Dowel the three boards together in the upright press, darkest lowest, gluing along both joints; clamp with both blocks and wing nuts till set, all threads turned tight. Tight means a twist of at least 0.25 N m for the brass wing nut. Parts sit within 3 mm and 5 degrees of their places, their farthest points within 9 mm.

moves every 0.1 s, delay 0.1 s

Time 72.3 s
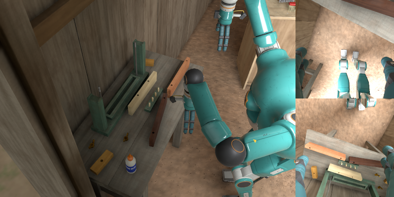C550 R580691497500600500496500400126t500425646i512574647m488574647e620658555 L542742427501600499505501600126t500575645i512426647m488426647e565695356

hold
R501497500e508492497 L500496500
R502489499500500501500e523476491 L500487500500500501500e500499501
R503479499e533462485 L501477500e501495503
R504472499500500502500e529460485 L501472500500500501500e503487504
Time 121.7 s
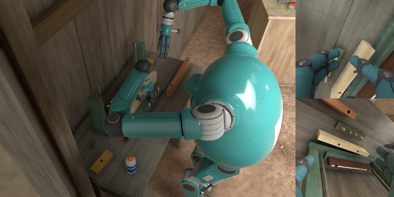C550 R517734528483592464513466407109t500436646i512563647m488563647e599682572 L496762470499600508400499508017t500518645i512483646m488483646e471707391

L515530538495501500500
L511529528496501500500
L505525513
L501516503
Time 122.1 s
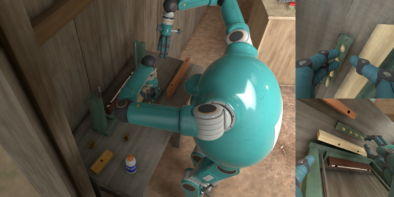C550 R517735528483592464513466407109t500436646i512563647m488563647e599682572 L502774485500600500400500509017t500518645i512483646m488483646e477713412

hold
hold
L500500500
hold
L500505500
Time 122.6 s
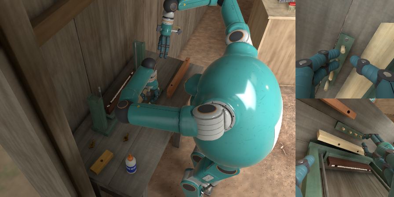C550 R517734528483592464513466407109t500436646i512563647m488563647e599682572 L502777485500600500400500509017t500518645i512483646m488483646e478715412

L502512500
L503518501t500495500i500504500m500504500
L501519501
L500513500t500495500i500505500m500504500
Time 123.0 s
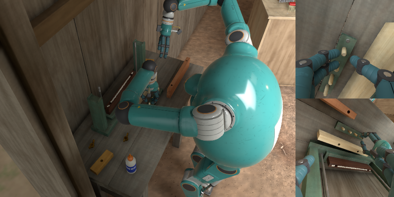C550 R517735528483592464513466407109t500436646i512563647m488563647e599682572 L503782485500600500400500509016t500517646i512484646m488484646e479718412

L500506500t500495500i500505500m500504500
Lt500495500i500505500m500504500
Lt500495500i500505500m500504500
Lt500500499i500500499m500504501
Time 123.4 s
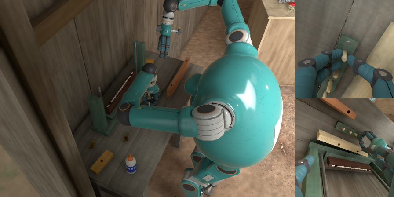C550 R517734528483592464513466407109t500436646i512563647m488563647e599682572 L503785485500600500400500509005t500511646i512489647m488489646e480720412

Lt500501499i500500499m500504500
Lm500505500
Lt500495499i500504499m500502499
Lt500490497i500507498m500503498
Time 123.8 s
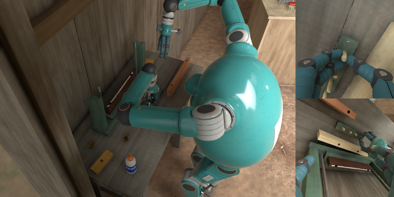C550 R517735528483592464513466407109t500436646i512563647m488563647e599682572 L503785485500600500400500509003t500511645i512489647m488494647e480720412

Lt500488496i500510497m500505497
hold
R500502499501499500500t500510500i500491500m500491500 L500497500i500512495
R499506497502497500500t500513500i500488500m500488500 L500493500i500513495
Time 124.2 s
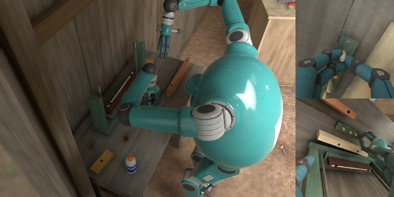C550 R517734528483592464513466407109t500436646i512563647m488563647e599682572 L503785485500600500400500509000t500507645i512488647m488497645e480720412

R498514492505493499500i500488500m500488500 L500485500
R496525486508488498500t500506500i500488500m500488500 L500474500
R495532482511485498500t500503500i500488500m500488500 L491467496500496499500
R495533481512484499500t500504500i500488500m500488500 L476464488500489498500
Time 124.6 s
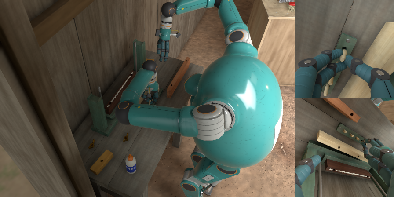C550 R517741525487594469522472407083t500449646i512549647m488549647e593685572 L503779485500600500400500509000t500507645i512489647m488497645e479717412

R495533481511484498500t500506500i500488500m500488500 L464466483500485498500
R495533481511485498500t500508500i500488500m500488500 L458470483499484498500
R495534481512485498500t500509500i500488500m500488500 L453476485499485498500
R495533482511484499500t500509500i500488500m500488500 L451480488500488498500
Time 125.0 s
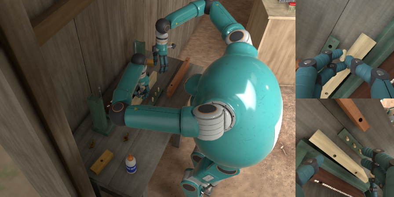C550 R515755517496598483544487411063t500455646i512535647m488535647e578693569 L489764479502600500401502489000t500507645i512489647m488497645e474709404

R495535483510485499500t500511500i500488500m500488500 L448482490500490499500
R497536486509489499500t500512500i500489500m500489500 L448484492499492499500
R498532490506492499500t500512500i500495500m500495500e481515489 L448488493499492499500
R499521496t500513500i500496500m500496500e491508495 L452493494500493500500
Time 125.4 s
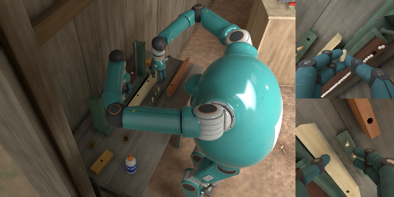C550 R513771510500600498562499421036t500467646i512521647m488521647e565701564 L467757474505600500404505474000t500507645i512489647m488497645e472703399

R500511500t500505499i500496499m500496499 L464501495500495500500
Rt500515494i500486495m500486495 L483510498
Rt500504499i500498500m500498500 L496511500500499501500
R500500500t500513496i500493498m500493498
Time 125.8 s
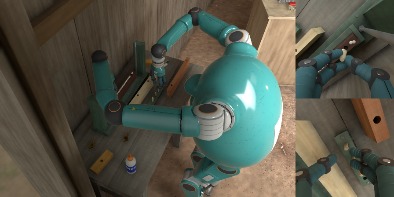C550 R513777509500600500564500423017t500480644i512514645m488514645e563704563 L452757472507600500406506467000t500507645i512489647m488497645e472702400

Rt500497502i500507502m500507502
hold
Rt500495503i500506502m500506502
L500501500
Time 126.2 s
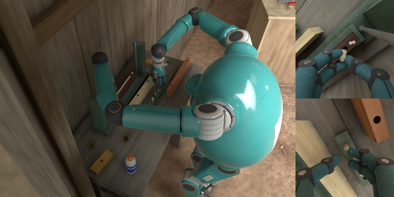C550 R513777509500600500564500423013t500484644i512514646m488514646e563704562 L452758472506600500406505466000t500507645i512489647m488497645e472703400

L499503500500500499500
L499505500500500498500
L499505500500500497500
L499505500500500497500
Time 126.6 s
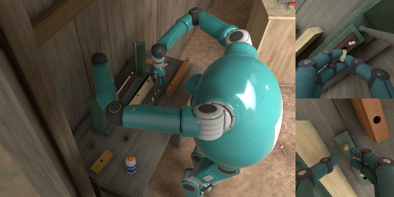C550 R513777509500600500564500423017t500482646i512517647m488517647e563704563 L452760472507600500406507466000t500507645i512489647m488497645e472703400

L499505499500500498500
L499505499500500498500
L499505500t500493497i500514495
L500505500
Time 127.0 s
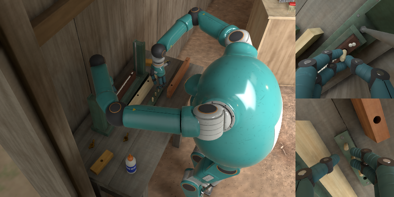C550 R513777509500600500564500423017t500482646i512517647m488517647e563704563 L452761472510599500406510466000t500507645i512489647m488497645e472704401

L500505500
L500504500
hold
L500500500
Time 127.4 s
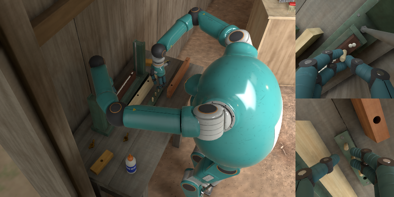C550 R513777509500600500564500423017t500482646i512517647m488517647e563704562 L452763472511599500407511466000t500507645i512489647m488497645e473705401

hold
hold
hold
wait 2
L500501500t500496498i500508497m500502499
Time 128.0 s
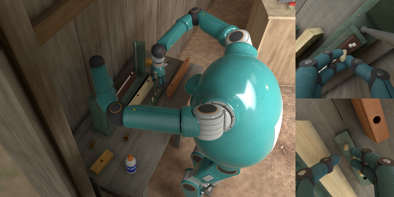C550 R513777509500600500564500423017t500482646i512517647m488517647e563704563 L452763472511599500407511466000t500507645i512489647m488497645e472705401

L500502500t500499500i500501500m500501500
Lt500501500i500499500m500498500
L500501500500500501500t500503500i500497500m500497500
L500494500500500503500t500504500i500497500m500495500
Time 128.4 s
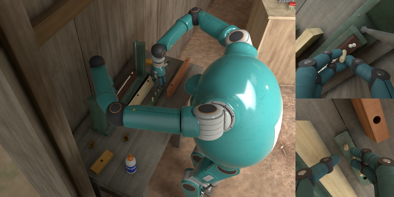C550 R513777509500600500564500423017t500482646i512517647m488517647e563704563 L452763472511599500407510466000t500509645i512488648m488497645e473705401

L501488500500500505500t500508500i500494499m500491501
L504483500500500507500t500515500i500487499m500483502
L508483501500500508500t500521500i500480499m500476502
R500500500 L514489503t500517500i500485500m500480501
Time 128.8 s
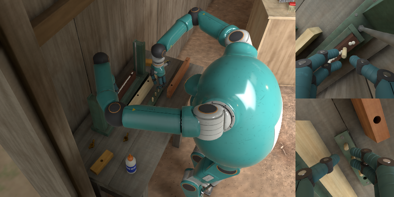C550 R513777509500600500564500423017t500482646i512517647m488517647e563704563 L452758472502600500406502466022t500520645i512479647m488484646e472703399

L519497504
L519500504m500494500
L515500503
L509500502
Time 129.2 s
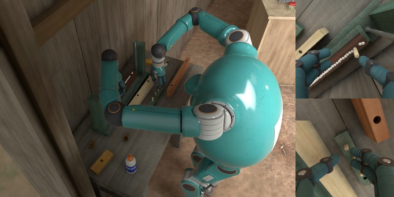C550 R513777509500600500564500423017t500482646i512517647m488517647e563704563 L460756474500600500406500466049t500534645i512467647m488468647e471702398

hold
hold
hold
L500501500
L500502500
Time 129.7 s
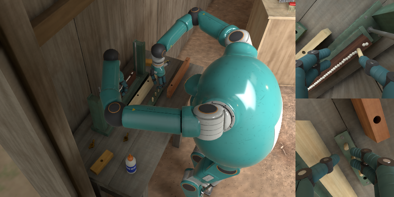C550 R513777509500600500564500423017t500482646i512517647m488517647e563704563 L461756474500600500406500466050t500534645i512467647m488467647e472702399

L500504500
L500505500
L500506500
L500506500
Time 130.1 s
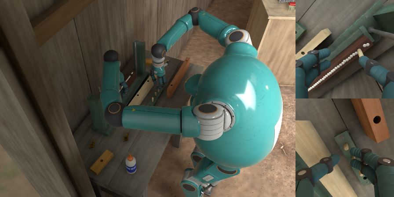C550 R513777509500600500564500423017t500482646i512517647m488517647e563704563 L461758474500600500406500466050t500534645i512467647m488467647e472702399

L501506500
L502508500
L502509500499501499500
L502511499
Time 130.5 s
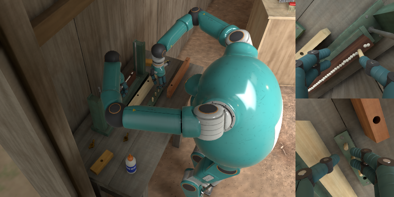C550 R513777509500600500564500423017t500482646i512517647m488517647e563704562 L461758474498600500406499466050t500535645i512467647m488467647e472703399

L502513499
L503515499t500499501
L503517498
L503519498t500498502
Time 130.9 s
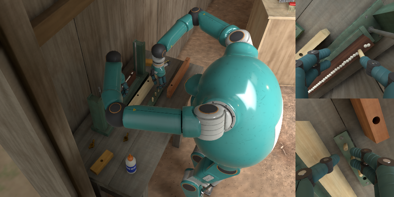C550 R513777509500600500564500423017t500482646i512517647m488517647e563704562 L462759474497600499406497466051t500536644i512467647m488467647e472703399

L502519499
L502518499t500497502
L502518499
L503519499t500493501
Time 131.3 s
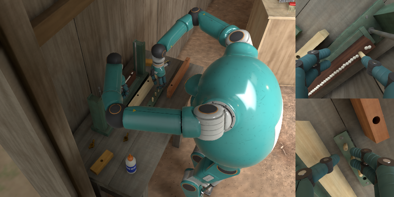C550 R513777508500600500564500423017t500482646i512517647m488517647e563704562 L462761474496600499406496466054t500539646i512467647m488467647e472704399

L503520499t500492501
L503521499t500491501
L502522499t500490501
R498501501 L498501501500500500500
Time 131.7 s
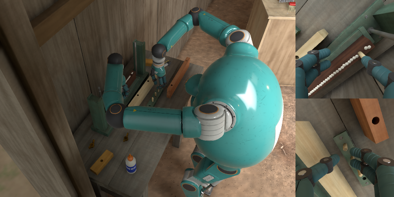C550 R514777508500600500564500423017t500482646i512517647m488517647e563704562 L462762474494600499406494466054t500538646i512467647m488467647e472704399

L499501501500500499500t500489501
Lt500491500
L501502500
Lt500497499
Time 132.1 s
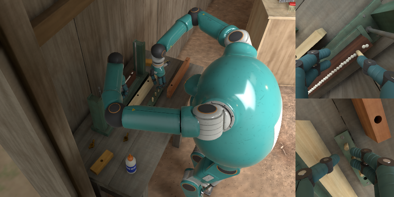C550 R513777509500600500564500423017t500482646i512517647m488517647e563704563 L461761474492600498406492466046t500530647i512467647m488467647e472704399

Lt500498499
Lt500499499
Lt500500499
L501502500501500497500t500500499
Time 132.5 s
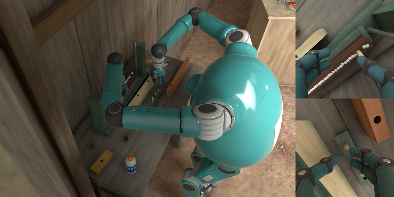C550 R513777509500600500564500423017t500482646i512517647m488517647e563704563 L461761474494600499406493466046t500530646i512467647m488467647e472704399

L501502500501500495500t500501500
L501503500501500494500t500501500
L502504500501501495500
L503507499t500501500
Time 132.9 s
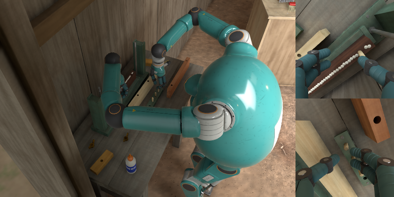C550 R513777509500600500564500423017t500482646i512517647m488517647e563704563 L461761474499600500406499466048t500533645i512467647m488467647e472704399

L503510499500500498500
L503512499
L503514498
L503516498500500497500
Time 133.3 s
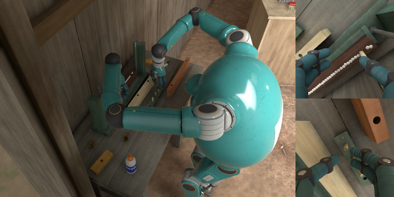C550 R513777509500600500564500423017t500482646i512517647m488517647e563704562 L462761474499600500406499466050t500534645i512467647m488467647e472705399

L502518498
L502519498
L502519498t500501502
L502518498t500502503
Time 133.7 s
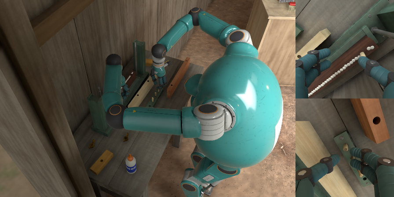C550 R513777509500600500564500423017t500482646i512517647m488517647e563704562 L462763474498600501406498466048t500533644i512467647m488467647e472705399

L502518498
hold
Lt500503503
hold
hold
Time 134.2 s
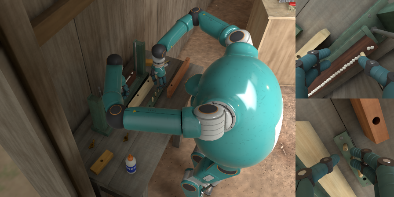C550 R514777509500600500564500423017t500482646i512517647m488517647e563704562 L462763474497600500406497466048t500533644i512467647m488467647e472705399

R498508500 L498510498
R498517500t500504500i500496500m500496500 L495500499t500504504
R499519500t500505500i500495500m500495500 L496489499t500504503
R499516501t500505500i500495500m500495500 L498480499t500505502
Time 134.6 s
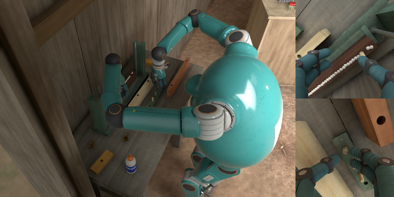C550 R514781508500600500564499423016t500483646i512516647m488516647e563706562 L462762474499600500406499466048t500532646i512467647m488467647e472705399

R500510500t500505500i500495500m500495500 L500482500t500500499
Rt500505500i500495500m500495500 Lt500498498
Rt500505500i500495500m500495500 L500501500t500498498
Rt500500499i500500499m500494500
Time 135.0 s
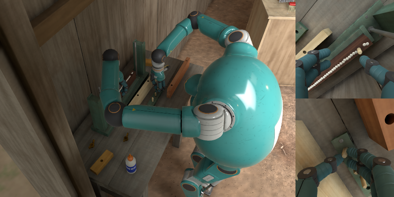C550 R513785509500600500564500423003t500489646i512511647m488509647e563709562 L461756474501600501406501466050t500535647i512467647m488467647e472702399

Rt500503498i500496498m500498499
Rt500507497i500493497m500497498
Rt500511496i500490497m500495497
Ri500489496m500495497
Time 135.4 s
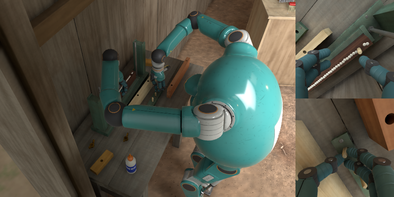C550 R513785509500600500564500423001t500491645i512511647m488505646e563709562 L461756474502600501406502466050t500534646i512467647m488467647e472702399

hold
Ri500487495
hold
hold
hold
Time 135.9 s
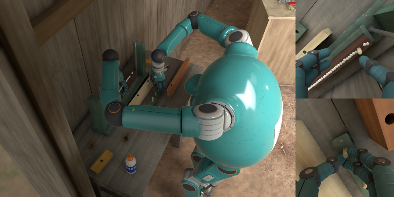C550 R513785508500600500564500423000t500493645i512511647m488502644e563709562 L461756474502600501406502466050t500534646i512467647m488467647e472702399

R500502500 L500502500
hold
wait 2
R501499500 L504496497502501500500t500494500i500506500m500505500
R501495500 L510489493506502500500
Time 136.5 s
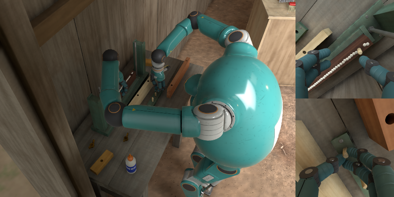C550 R513785508500600500564500423000t500493645i512511647m488502644e563709562 L461756474502600501406502466050t500534646i512467647m488467647e472702399

R501485499 L517479487511504499500t500498500i500501500m500501500
R500474499 L522472482515506499500t500495499i500504499m500504499
R490464496500502499500 L520474481517507499500t500498500i500501500m500502500
R478459492499504499500 L515480483518507499500t500499500
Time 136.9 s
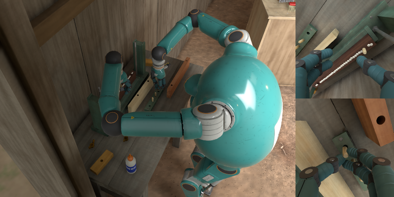C550 R513779508500600500564500423000t500493645i512511647m488502644e563705562 L468748470502599516404507472041t500529646i512471647m488471647e470701385

R468459490499506499500 L509485485518507499500
R463463493499507499500e474480484 L506488485518507499500
R459468503499509499500 L504489485518508499500
R456475515499511499500 L504490486518508499500
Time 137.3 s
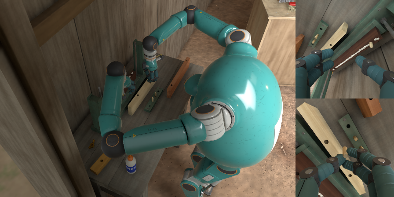C550 R501762505501600499558498418000t500493645i512511647m488502644e554697557 L472740463506591541402513485038t500528646i512472647m488473647e473704365

R457485526499513498500 L503492487518507499500
R459493532499513498500 L502493487518507499500
R466503530499511499500 L501493487518507499500
R475511523500509500500 L501493487518507499500
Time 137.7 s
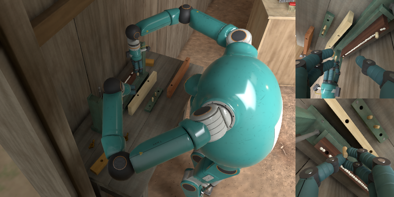C550 R482754515504600497542495409000t500493645i512511647m488502644e546694551 L474736458513576564401516500038t500528646i512472647m488473647e480708348

R487513514500505500500 L501494488518507499500
R495511505 L501494488518508499500e519523480
L500494488518508499500e519527485
L500495488518507499500e519528489
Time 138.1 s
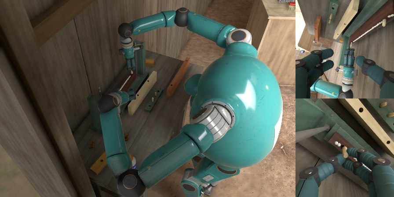C550 R475758521504600495534494406000t500493645i512511647m488502644e543696548 L474732452521556580402516515038t500528646i512472647m488473647e488715337

L500494488518507499500e518529493
R501501500 L500495488518507499500e517532498
L500495489518507499500
Rt500507497i500487494 L500494489518507499500
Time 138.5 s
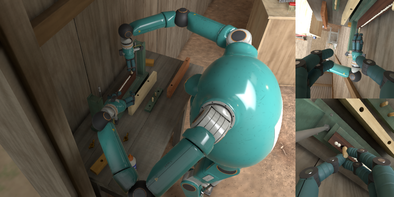C550 R475759521504600496534494406000t500493645i512511647m488502644e543697549 L474729447530532590405511528038t500528646i512472647m488473647e496728333

L500494489518508500500
L500495489517507500500
L500496492513505499500
L500497495508503499500
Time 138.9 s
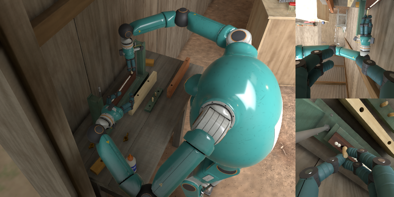C550 R475759521504600496534495406000t500492645i512511647m488502644e543697549 L474726443539510592408504539038t500528646i512472647m488473647e502740337

L500499498504502500500
hold
hold
hold
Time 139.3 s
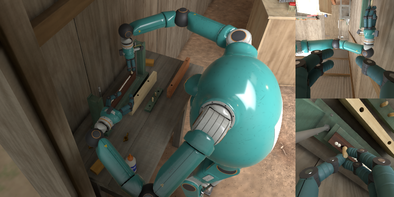C550 R475759521504600496534495406000t500492645i512511647m488502644e543697549 L474725441543500590410500543038t500528646i512472647m488473647e503743338

hold
hold
L500499500
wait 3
R499500500
R498502501501500500500
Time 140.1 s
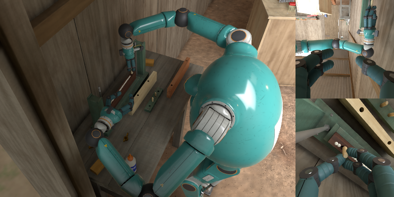C550 R475759521504600496534495406000t500492645i512511647m488502644e543697549 L474725441543500590410500543038t500528646i512472647m488473647e502743338

R498504501
R498504501501500501500
R498504501
R499505501
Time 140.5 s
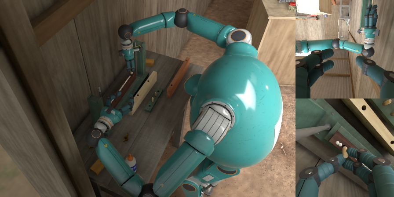C550 R474760522503600497534496406000t500492645i512511647m488502644e543697548 L474725441543500590410500543038t500528646i512472647m488473647e502743338

R500505500
R500505500
R500504500
hold
